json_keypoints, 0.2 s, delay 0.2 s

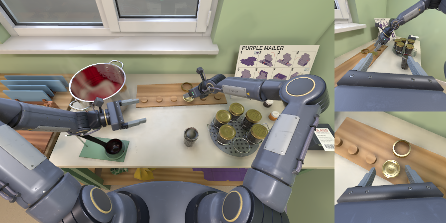R 656 -137 81, 50 34 -80, 57 -82 0, 81. L 436 114 214, 36 -92 -15, -93 -36 0, 96. Base. Head 0 54. Camera 46 0 756, 58 0 -82, 0 -100 0
{"right": {"points": [596.0, -178.0, 177.2, 627.1, -95.3, 81.6, 684.0, -178.3, 81.4]}, "left": {"points": [393.0, 225.0, 231.8, 382.1, 93.4, 213.6, 490.1, 135.5, 213.8]}, "base": [0.0, 0.0, 0.000], "head": [-0.001, 0.951]}

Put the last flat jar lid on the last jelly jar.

{"right": {"points": [610.5, -169.6, 141.5, 642.2, -87.0, 46.1, 699.1, -169.9, 46.2]}, "left": {"points": [393.6, 225.0, 231.5, 382.7, 93.5, 213.4, 490.7, 135.5, 213.5]}, "head": [0.002, 0.950]}
